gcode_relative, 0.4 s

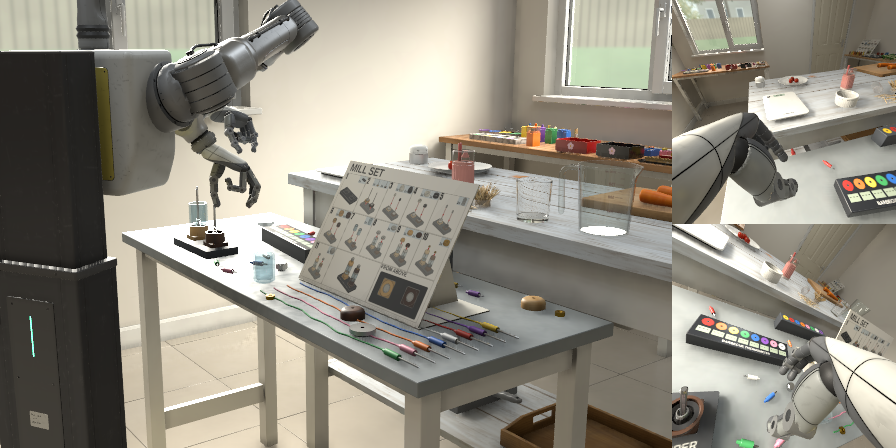R 413 -97 155, 0 0 -100, 44 -90 -1, 61, tips 12 12 134, 25 90 135, 7 90 135, -11 43 71. L 746 56 241, -25 -43 -87, -87 49 1, 16, tips 15 -28 134, 16 -74 136, 6 -47 80, -11 -43 71. Base. Camera -1281 -1116 529, 89 39 -22, 40 -92 0

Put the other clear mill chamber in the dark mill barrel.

T1 G91 G1 X-55.5 Y-65.7 Z-16.3 A-0.3 B0.5 C-16.1 S61.2
T2 G91 G1 X0.0 Y0.0 Z0.0 A0.0 B0.0 C0.0 S15.0
